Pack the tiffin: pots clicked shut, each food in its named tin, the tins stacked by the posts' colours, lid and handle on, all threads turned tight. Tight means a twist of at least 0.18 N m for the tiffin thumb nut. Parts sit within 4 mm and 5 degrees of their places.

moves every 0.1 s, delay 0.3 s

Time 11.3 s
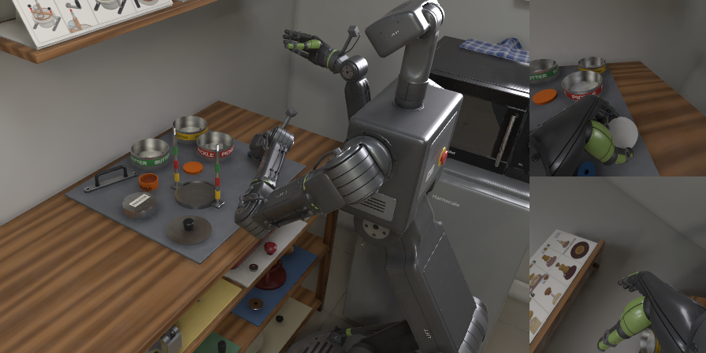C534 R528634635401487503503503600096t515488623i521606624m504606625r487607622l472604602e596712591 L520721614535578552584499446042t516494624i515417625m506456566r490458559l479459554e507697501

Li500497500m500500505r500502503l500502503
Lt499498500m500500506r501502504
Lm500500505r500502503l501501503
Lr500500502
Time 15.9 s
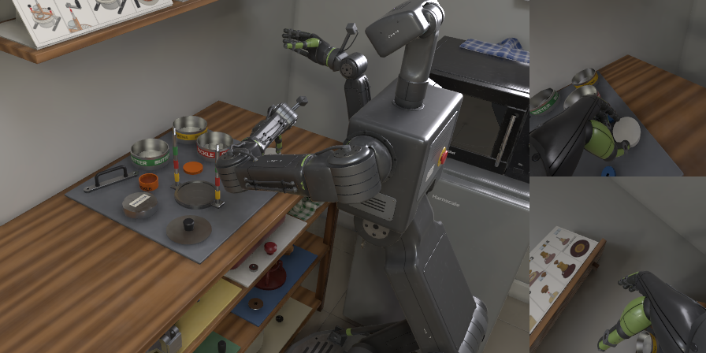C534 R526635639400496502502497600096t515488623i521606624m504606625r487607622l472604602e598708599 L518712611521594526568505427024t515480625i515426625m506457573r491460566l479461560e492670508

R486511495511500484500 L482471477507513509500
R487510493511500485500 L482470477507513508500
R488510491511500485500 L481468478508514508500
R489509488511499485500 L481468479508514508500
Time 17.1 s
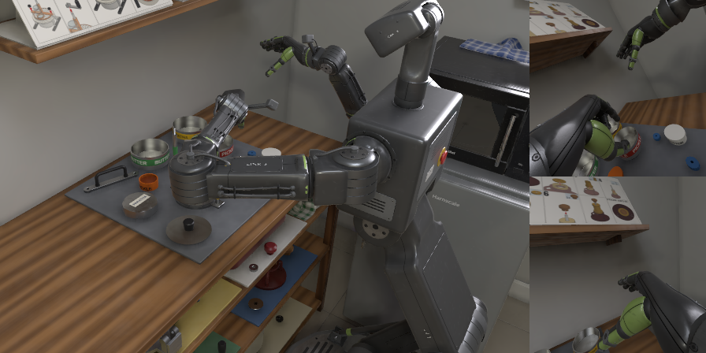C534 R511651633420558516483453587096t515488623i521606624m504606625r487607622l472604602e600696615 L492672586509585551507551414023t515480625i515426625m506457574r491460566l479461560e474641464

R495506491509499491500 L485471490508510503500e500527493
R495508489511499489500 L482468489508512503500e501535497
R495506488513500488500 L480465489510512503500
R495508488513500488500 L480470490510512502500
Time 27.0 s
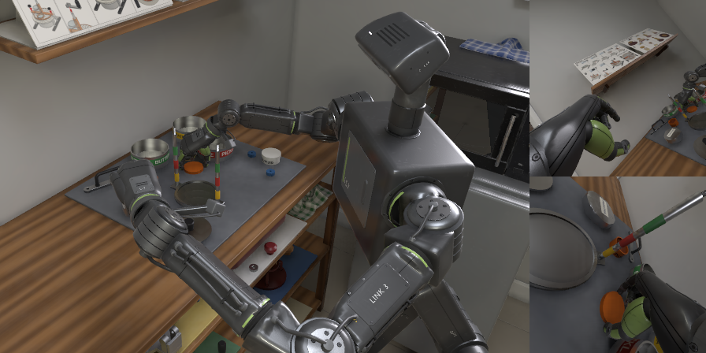C534 R458727599493597525404500471038t515509625i515582625m506544574r490540565l478539559e559687598 L449647455471571564530571436023t515480625i515426625m506457574r491460566l479461560e527654368

hold
R502497500m500500497r500500497l500501498
R502493499
R501487499m500500497r500501498l500501498
R501482499
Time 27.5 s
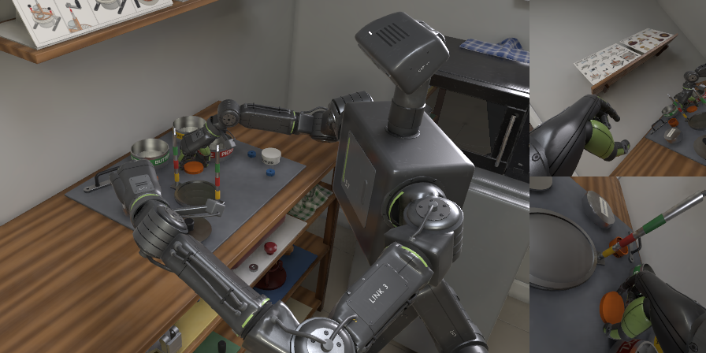C534 R458726599493597525404500471039t515509625i515581625m506544568r490540560l479540555e559687598 L449647455471571564530571436023t515480625i515426625m506457574r491460566l479461560e527654368

R501479499
R501479499
R501486499
hold
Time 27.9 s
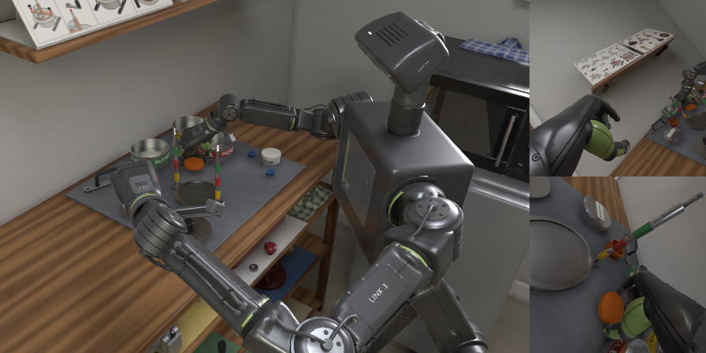C534 R458720599493597525404500471039t515509625i515581625m506544566r490541559l478540553e559684600 L449647455471571564530571436023t515480625i515426625m506457574r491460566l479461560e527654368

hold
hold
R494491498500493500500
R487484497500486500500
R482483496500484500500
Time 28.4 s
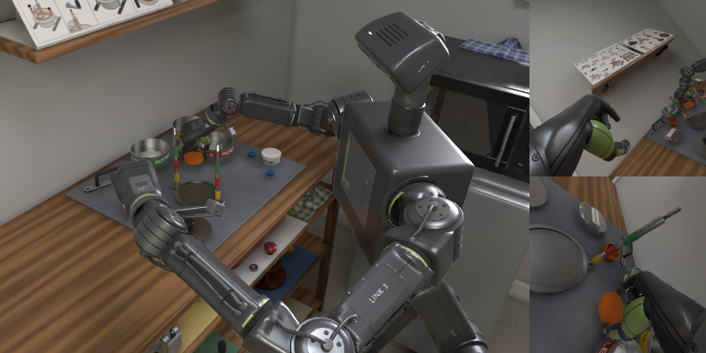C534 R458717599493597525404500471039t515509625i515581625m506544566r490541559l478540553e558683600 L449647455471571564530571436023t515480625i515426625m506457574r491460566l479461560e527654368

R480485495499483500500
R478485494499482501500
R478486493500483501500
R477487492500483501500
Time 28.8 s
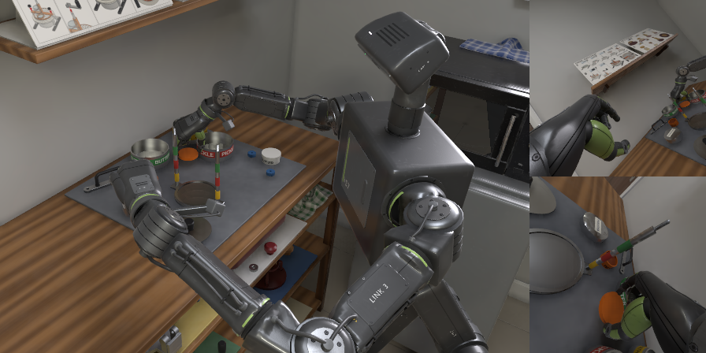C534 R450711597488597522413501450039t515509625i515581625m506544566r490541559l478540553e550676603 L449647455471571564530571436023t515480625i515426625m506457574r491460566l479461560e527654368

R477487491500483501500
R476487489500482501500
R476487487500482500500
R476487483500483500500
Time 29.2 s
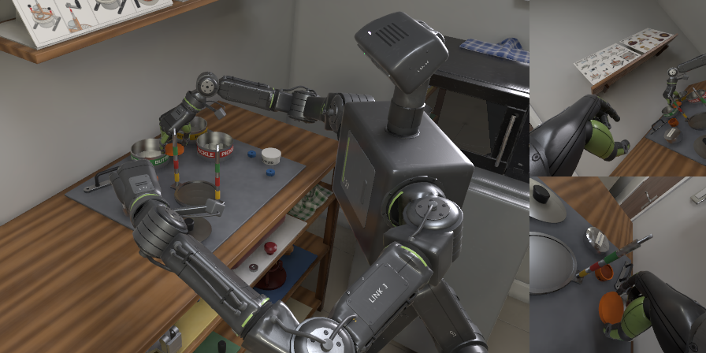C534 R440706595482597518429500430039t515509625i515581625m506544566r490541559l478540553e537673601 L449647455471571564530571436023t515480625i515426625m506457574r491460566l479461560e527654368

R477488478500483501500
R483493472500483501500
R490500469500483501500
R499513471500484501500
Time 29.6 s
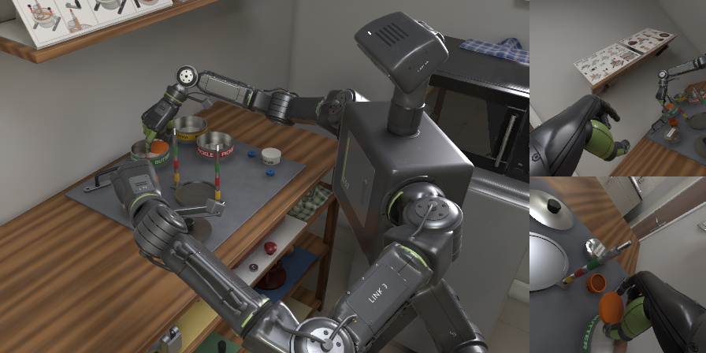C534 R430702589478597513447500415039t515509625i515581625m506544566r490541559l478540553e520671592 L449647455471571564530571436023t515480625i515426625m506457574r491460566l479461560e527654367

R507523476500486500500
R509526485500490500500
R506522493499494500500
R503512497
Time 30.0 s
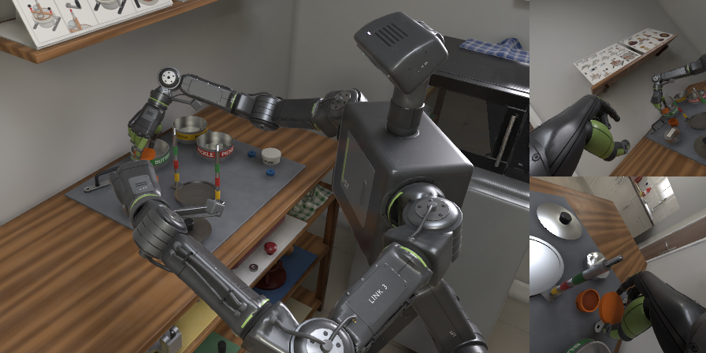C534 R426706576475597507470499405039t515509625i515581625m506544566r490541559l478540553e514674586 L449647455471571564530571436023t515480625i515426625m506457574r491460566l479461560e527653367

R501503498
hold
hold
R496497497
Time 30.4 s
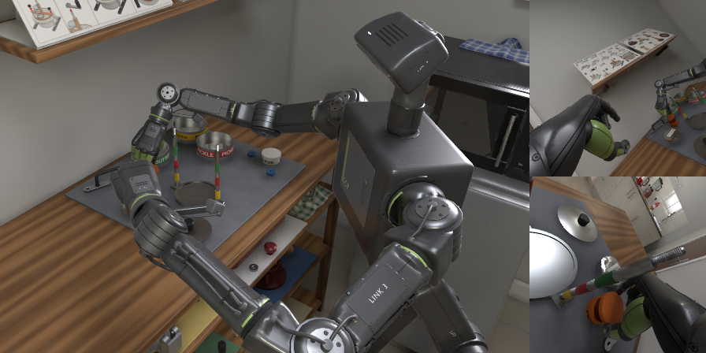C534 R428714573475597504477498403039t515509625i515581625m506544566r490541559l478540553e515676585 L449647455471571564530571436023t515480625i515426625m506457574r491460566l479461560e527653367

R491496496501500501500
R489498496
R490500497
hold
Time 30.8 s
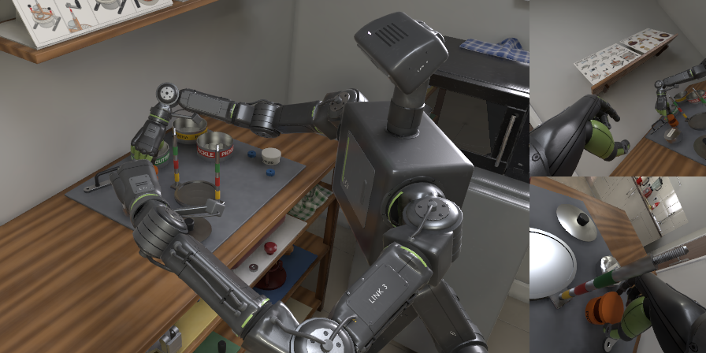C534 R426713573475597504477498403039t515509625i515581625m506544566r490541559l478540553e513675584 L449647455471571564530571436023t515480625i515426625m506457574r491460566l479461560e527653367

R500498499
hold
hold
R507497501
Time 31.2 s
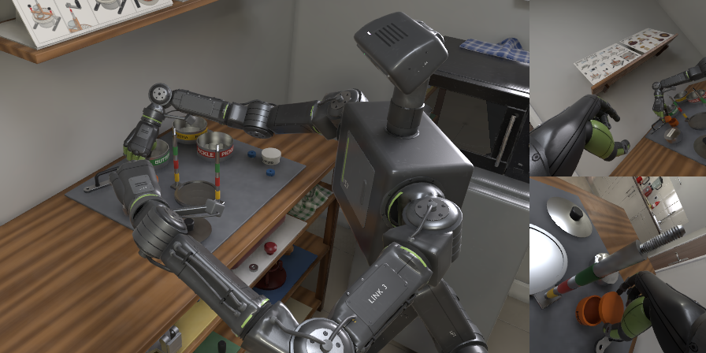C534 R422714572474597505477499403039t515509625i515581625m506544566r490541559l478540553e510674581 L449647455471571564530571436023t515480625i515426625m506457574r491460566l479461560e527653367

R512496502
R513497504
R511499504
R507500502
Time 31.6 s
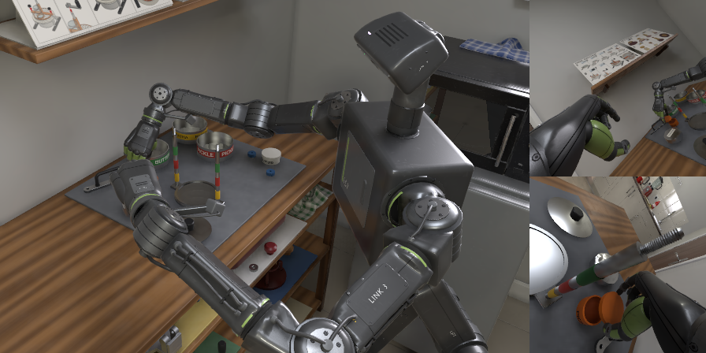C534 R424713573474596505477499403039t515509625i515581625m506544566r490541559l478540553e512675583 L449647455471571564530571436023t515480625i515426625m506457574r491460566l479461560e527653367

R503499500
hold
hold
R497498496501500501500
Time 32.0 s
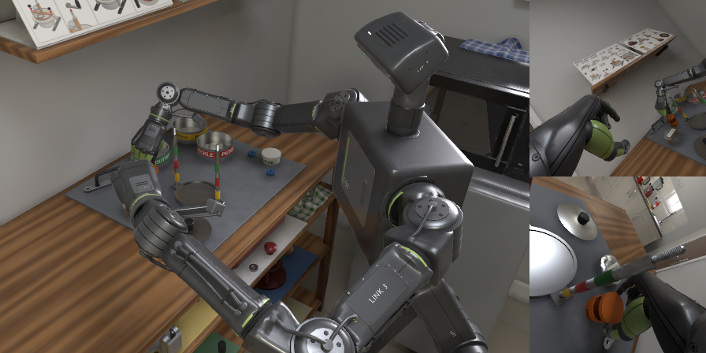C534 R428713574474596505477499403039t515509625i515581625m506544566r490541559l478540553e515676585 L449647455471571564530571436023t515480625i515426625m506457574r491460566l479461560e527654367

R492497494
R490498494
R490500496
R494500497
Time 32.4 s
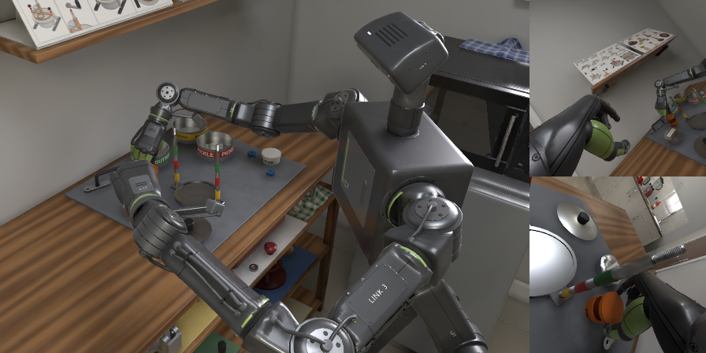C534 R426713573473596506477500403039t515509625i515581625m506544566r490541559l478540553e513676584 L449647455471571564530571436023t515480625i515426625m506457574r491460566l479461560e527654367

hold
hold
hold
hold
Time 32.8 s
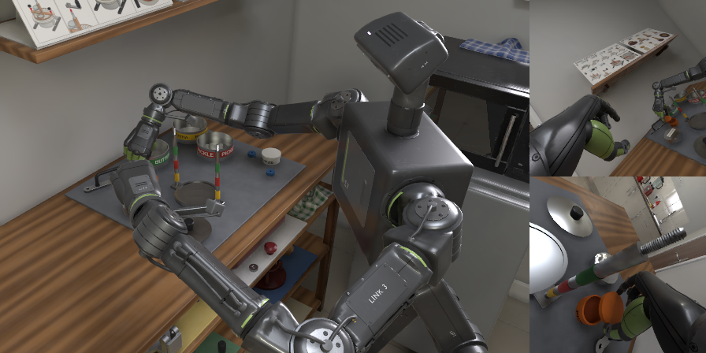C534 R422713572474596506477500403039t515509625i515581625m506544566r490541559l478540553e510675582 L449647455471571564530571436023t515480625i515426625m506457574r491460566l479461560e527653367

hold
R507497500
R512496502
R514498504
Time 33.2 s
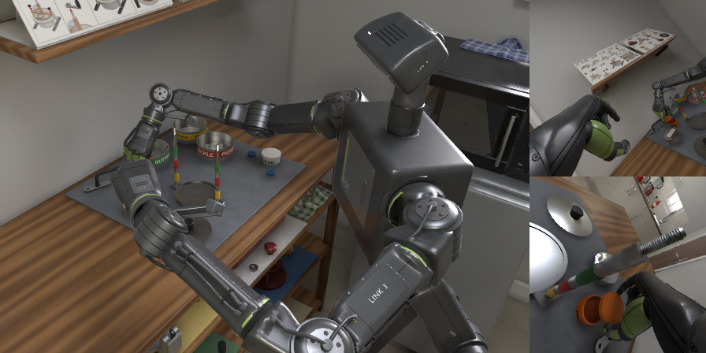C534 R422713572473596506477500403039t515509625i515581625m506544566r490541559l478540553e510675582 L449647455471571564530571436023t515480625i515426625m506457574r491460566l479461560e527653367

R512500504
R507500503500500499500
hold
hold
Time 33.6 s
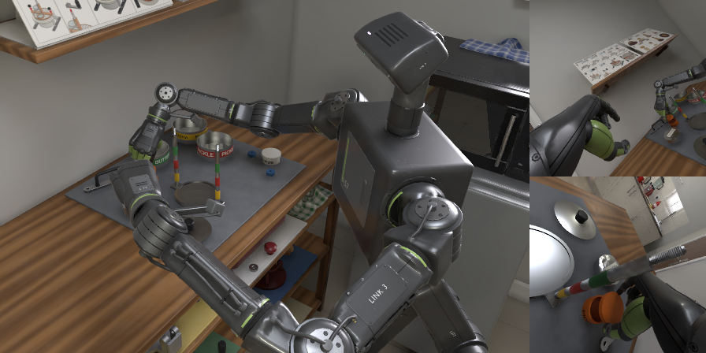C534 R427713574473596506477500403039t515509625i515581625m506544566r490541559l478540553e515676585 L449647455471571564530571436023t515480625i515426625m506457574r491460566l479461560e527653367

hold
R502505499
R501511498
R501512498
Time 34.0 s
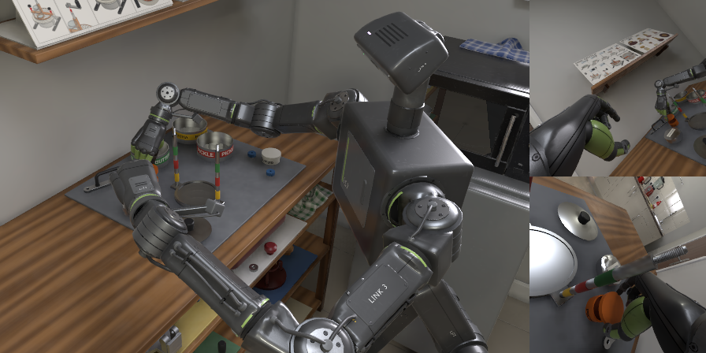C534 R427713574474596506477500403039t515509625i515581625m506544566r490541559l478540553e515676585 L449647455471571564530571436023t515480625i515426625m506457574r491460566l479461560e527654367

R501510499500500501500
R501507500
R501505499
R501503499
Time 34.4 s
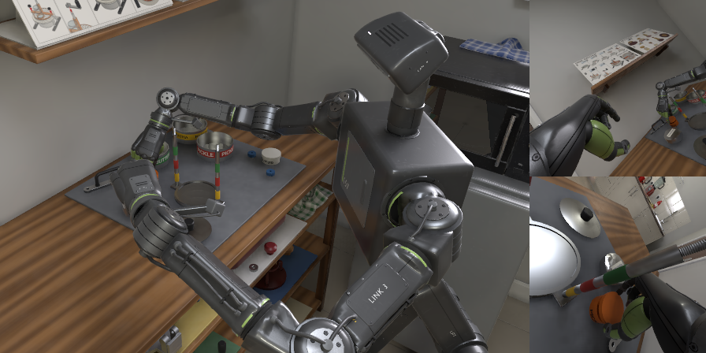C534 R427719574474596506477500403039t515509625i515581625m506544566r490541559l478540553e515678584 L449647455471571564530571436023t515480625i515426625m506457574r491460566l479461560e527653367

R502503499t501505500i500496500
Rt500502500i500499500
R501501499t500499500i500501500
Rt500497500i500503500
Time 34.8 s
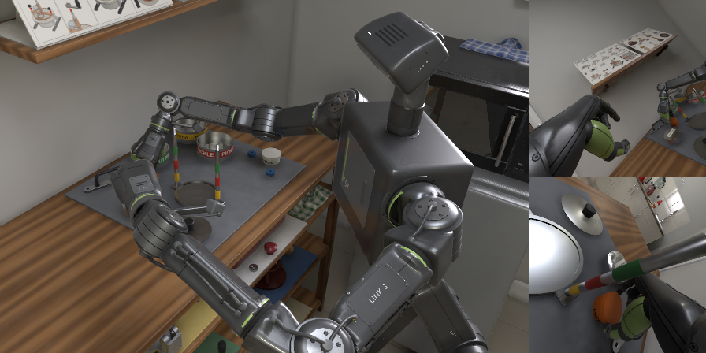C534 R427721574473596506477500403039t515509625i515581625m506544566r490541559l478540553e515679584 L449647455471571564530571436023t515480625i515426625m506457574r491460566l479461560e527653367

hold
hold
Rt500501500i500503500m500500503r500500502l500500502
Rt500501500m500500505l500500503
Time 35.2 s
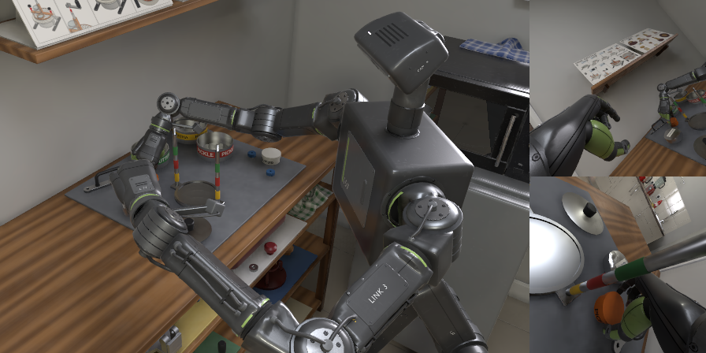C534 R427721574474596506477500403043t515506625i515584625m506544566r490541559l478540553e515679584 L449647455471571564530571436023t515480625i515426625m506457574r491460566l479461560e527654368

Rm500500506l500500503
Rm500500505r500500502
Rr500500502l500500502
hold
R502495499r500500502
